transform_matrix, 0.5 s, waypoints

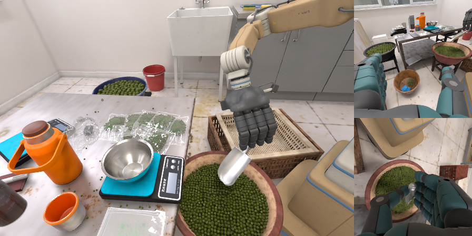R 352 -324 662, 8 50 -86, 48 74 47, 11, tips 0 -23 179, 43 14 184, 14 14 184, -14 14 184, -43 14 183. L 625 355 680, 42 -86 -28, -91 -42 -8, 156, tips 0 97 180, 43 -93 183, 14 -93 183, -14 -93 183, -43 -93 183. Camera 788 -114 1096, -43 -66 -61, -81 58 -6
right matrix: -0.871 0.485 0.075 0.352 0.453 0.736 0.504 -0.324 0.189 0.473 -0.861 0.662; gripper: 0.011; thumb: 0.000 -0.023 0.179; index: 0.043 0.014 0.184; middle: 0.014 0.014 0.184; ring: -0.014 0.014 0.184; little: -0.043 0.014 0.183
left matrix: 0.053 -0.906 0.420 0.625 -0.290 -0.416 -0.862 0.355 0.956 -0.076 -0.284 0.680; gripper: 0.156; thumb: 0.000 0.097 0.180; index: 0.043 -0.093 0.183; middle: 0.014 -0.093 0.183; ring: -0.014 -0.093 0.183; little: -0.043 -0.093 0.183

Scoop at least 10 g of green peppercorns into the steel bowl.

right matrix: -0.873 0.474 0.119 0.292 0.468 0.743 0.478 -0.288 0.138 0.473 -0.870 0.569; gripper: 0.000; thumb: 0.000 0.002 0.169; index: 0.043 0.003 0.179; middle: 0.014 0.003 0.179; ring: -0.014 0.003 0.179; little: -0.043 0.003 0.179
left matrix: 0.052 -0.906 0.420 0.625 -0.289 -0.416 -0.862 0.355 0.956 -0.077 -0.283 0.680
